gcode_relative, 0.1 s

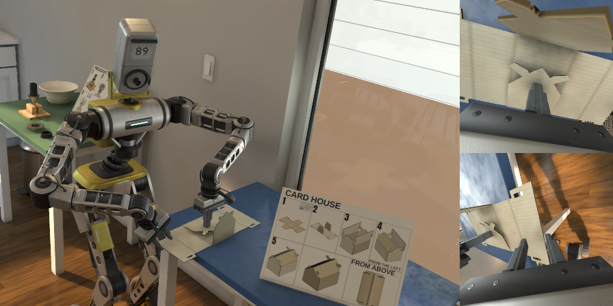R 444 -112 810, -3 54 -84, 5 -84 -54, 36. L 436 86 807, 0 0 -100, 8 -100 0, 0. Base. Camera 1525 -984 1747, -63 67 -39, 69 72 11

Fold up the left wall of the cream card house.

T1 G91 G1 X0.0 Y0.9 Z-7.8
